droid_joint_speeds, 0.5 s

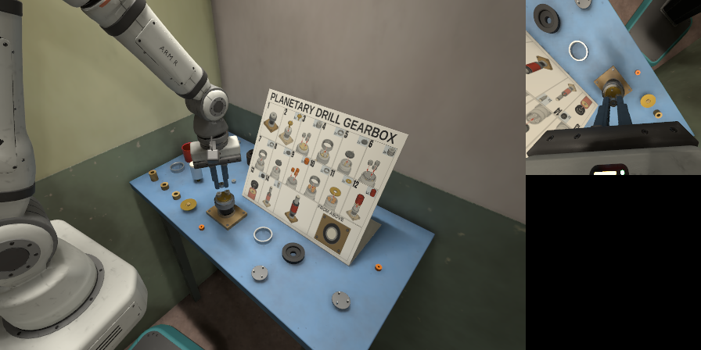R joints 14 18 129 0 33 -59, 440 -97 127, 1 0 -100, -70 72 0, 12. Torso joints 518. Base. Camera 35 -482 593, 66 42 -63, 51 -86 -3

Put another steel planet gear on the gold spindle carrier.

[0.02, 0.04, 0.02, 0.00, -0.06, -0.11, 0.92, 0.000, 0.000, 0.000, 0.000]
